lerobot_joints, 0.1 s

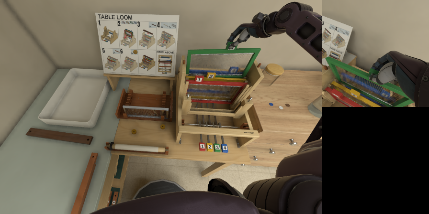R joints 92 67 -87 70 102 -49 20, 599 -391 1161, 14 42 -90, 97 -23 4, 7, tips 12 28 105, 19 48 105, 6 47 105, -9 36 47, -18 35 43. Torso joints 779. Base. Head -10 56. Camera 121 -15 1488, 55 -9 -83, -17 -99 0
{"j1.pos": 91.5, "j2.pos": 67.2, "j3.pos": -87.4, "j4.pos": 70.0, "j5.pos": 101.7, "j6.pos": -49.1, "j7.pos": 20.0, "grip.pos": 9, "thumb_x.pos": 11.9, "thumb_y.pos": 28.1, "thumb_z.pos": 104.7, "index_x.pos": 19.0, "index_y.pos": 48.2, "index_z.pos": 105.1, "middle_x.pos": 5.8, "middle_y.pos": 47.4, "middle_z.pos": 104.9, "ring_x.pos": -8.6, "ring_y.pos": 36.0, "ring_z.pos": 46.8, "little_x.pos": -18.1, "little_y.pos": 34.7, "little_z.pos": 42.9, "t1.pos": 778.5, "forward.pos": 0.0, "left.pos": 0.0, "turn_left.pos": 0.0, "pan.pos": -9.9, "tilt.pos": 55.9}

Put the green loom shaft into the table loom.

{"j1.pos": 85.4, "j2.pos": 67.9, "j3.pos": -85.0, "j4.pos": 66.9, "j5.pos": 109.3, "j6.pos": -45.4, "j7.pos": 12.7, "grip.pos": 0, "thumb_x.pos": 13.8, "thumb_y.pos": 45.1, "thumb_z.pos": 98.7, "index_x.pos": 18.5, "index_y.pos": 41.9, "index_z.pos": 102.3, "middle_x.pos": 4.8, "middle_y.pos": 36.6, "middle_z.pos": 99.2, "ring_x.pos": -8.8, "ring_y.pos": 35.4, "ring_z.pos": 47.2, "little_x.pos": -17.8, "little_y.pos": 34.7, "little_z.pos": 43.0, "t1.pos": 778.6, "forward.pos": -0.1, "left.pos": 0.2, "turn_left.pos": 0.0, "pan.pos": -9.9, "tilt.pos": 55.8}
